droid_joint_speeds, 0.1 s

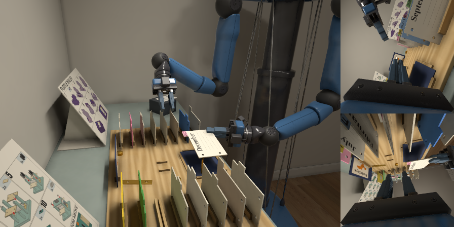R joints 44 -4 125 49 -108 -64, 419 -323 183, 54 47 -70, -66 75 0, 28. L joints -39 -11 87 119 -31 -25, 381 -157 103, 41 -91 3, -10 -8 -99, 2. Torso joints 707. Base. Camera 1171 103 489, -82 -45 -36, -49 87 1

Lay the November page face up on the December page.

[0.20, -0.11, -0.19, -0.01, 0.07, -0.37, 0.70, 0.03, 0.05, -0.11, 0.06, -0.05, -0.07, 1.00, 0.000, 0.000, 0.000, 0.00]
